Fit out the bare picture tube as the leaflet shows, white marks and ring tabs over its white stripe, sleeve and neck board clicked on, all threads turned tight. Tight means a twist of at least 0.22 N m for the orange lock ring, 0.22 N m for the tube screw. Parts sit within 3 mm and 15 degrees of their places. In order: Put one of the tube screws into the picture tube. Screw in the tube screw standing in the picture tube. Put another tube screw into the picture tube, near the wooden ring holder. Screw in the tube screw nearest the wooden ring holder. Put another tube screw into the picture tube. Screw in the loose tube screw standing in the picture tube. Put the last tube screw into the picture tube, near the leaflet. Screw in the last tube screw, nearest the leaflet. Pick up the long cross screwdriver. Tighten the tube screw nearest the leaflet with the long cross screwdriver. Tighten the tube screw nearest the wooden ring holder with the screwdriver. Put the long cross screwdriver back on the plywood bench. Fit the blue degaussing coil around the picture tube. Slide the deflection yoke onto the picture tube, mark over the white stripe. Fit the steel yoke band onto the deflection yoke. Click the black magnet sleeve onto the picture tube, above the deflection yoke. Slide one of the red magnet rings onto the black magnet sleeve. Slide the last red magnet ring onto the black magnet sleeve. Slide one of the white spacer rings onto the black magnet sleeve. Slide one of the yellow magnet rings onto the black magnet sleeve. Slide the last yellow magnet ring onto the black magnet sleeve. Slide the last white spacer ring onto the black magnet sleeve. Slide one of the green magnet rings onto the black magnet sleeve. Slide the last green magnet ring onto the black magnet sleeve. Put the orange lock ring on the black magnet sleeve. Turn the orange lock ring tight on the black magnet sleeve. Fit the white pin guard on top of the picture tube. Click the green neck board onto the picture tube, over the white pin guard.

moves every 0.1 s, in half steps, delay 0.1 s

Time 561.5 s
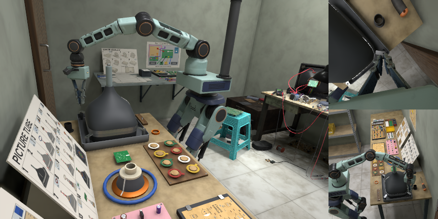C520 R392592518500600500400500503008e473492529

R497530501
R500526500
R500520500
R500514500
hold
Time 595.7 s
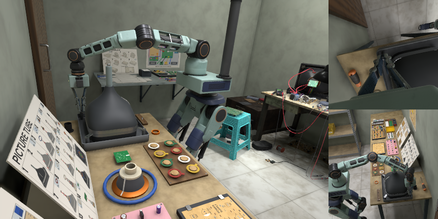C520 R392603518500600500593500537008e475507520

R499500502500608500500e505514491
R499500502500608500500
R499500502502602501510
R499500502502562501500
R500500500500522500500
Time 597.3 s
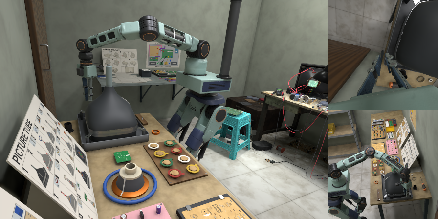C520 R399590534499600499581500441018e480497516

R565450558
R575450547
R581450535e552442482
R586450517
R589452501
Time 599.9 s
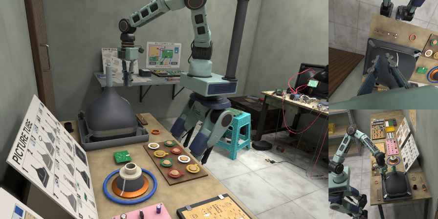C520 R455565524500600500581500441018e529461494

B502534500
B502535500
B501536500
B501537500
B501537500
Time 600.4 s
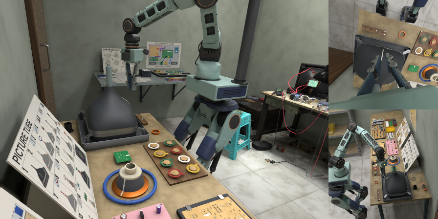C520 R463565506500600500581500441018e537461477

B502535500
B502534500
B501532500
B501530500
B501527500
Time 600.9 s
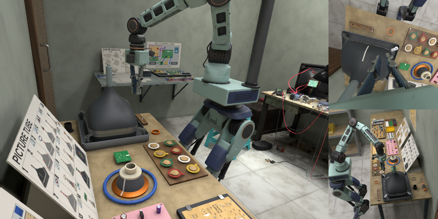C520 R471565489500600500581500441018e545461459

B501523500
B501519500
B500515500
B500511500
B500506500
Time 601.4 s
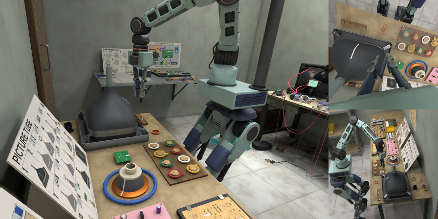C520 R475565479500600500581500441018e550461448

B502502500
B512500500
B528499500
R496502498 B541498500
B547498499
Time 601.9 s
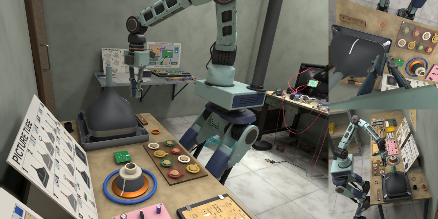C520 R469565474499600500581500441018e545461445

B544499499
B532499500
B515500500
hold
hold
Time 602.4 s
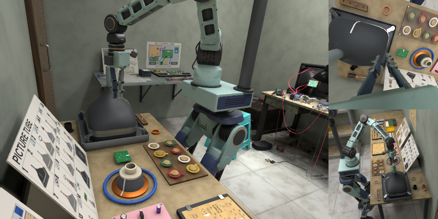C520 R453565467500600500581500441018e527461437

hold
hold
hold
R516502513500486500500
R529504526500470500500
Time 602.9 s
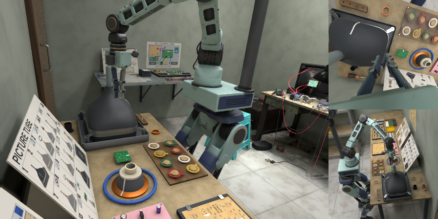C520 R454565468500600500582500443018e528461437

R534504535500464500500
R535504538500464500500
R532506539500464500500
R530506542500462500500
R528508543501462498500
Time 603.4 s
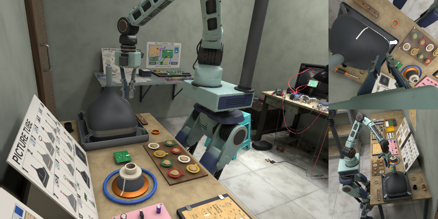C520 R463566478499600500596501474018e531452444

R528508543503464499500
R525508544502464501500e495480531
R522510545500462500500e492480534
R519512546500464500500
R519512546500464500500
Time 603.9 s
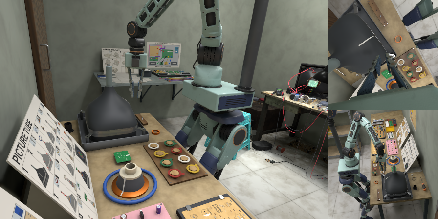C520 R470569490499600500600501509018e530445455

R517512547500462500500
R514514547503462499500
R512516547503464499500
R511518546500464500500
R508520547500462500500
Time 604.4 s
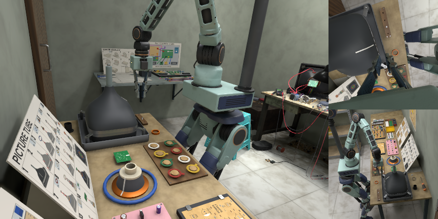C520 R474573503500600500590500544018e525441466

R506520546500462500500
R505522543500464500500
R504524545500464500500
R502526544502462501500
R499530542502462501500
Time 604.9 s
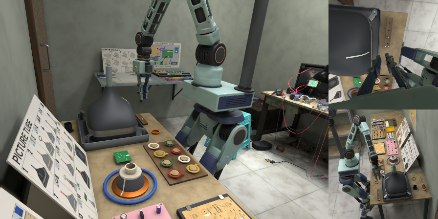C520 R475580516500600500569500572018e516441477

R498532539500462500500
R496534538500462500500
R496536534500464500500e459520533
R495540529499464502500e460522536
R495544522501464503500e461520541
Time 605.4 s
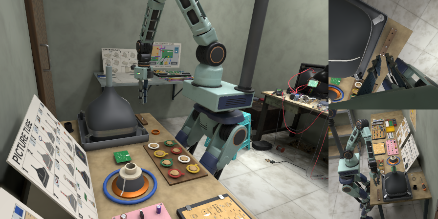C520 R475589526500600500539500592018e504445487

R496546521502464501500e465522543
R496542512500466500500e470520541
R497534505500472500500e478516534
R501520503499484502500e488508519
Re497502505
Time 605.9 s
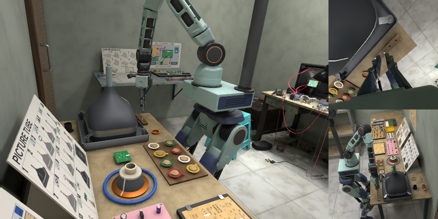C520 R474600530500600500510500600018e495451498

hold
hold
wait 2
R501518503
R500536504
R499546506
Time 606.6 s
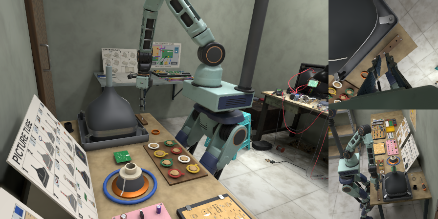C520 R474602530499600500509500600018e494452500

R500546504
R499538502502500501500
R500528500
R500516500
hold
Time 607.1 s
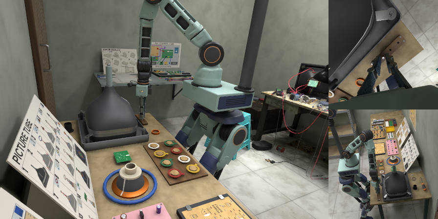C520 R474613531500600501509500600018e487459508

hold
R500498500500500500489
hold
hold
hold
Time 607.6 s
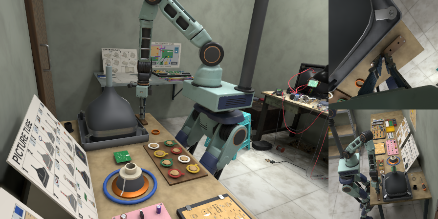C520 R474614531500600500509500600009e487460509

hold
R500500500500500500497
hold
hold
R500478500500498500500
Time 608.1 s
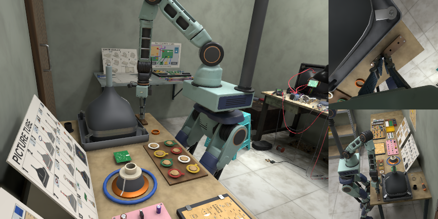C520 R474614531500600500509500600008e487460509

R501452498500494500500
R501426494500482500500
R499412488500470500500
R497404479501466498500
R497404470501464498500
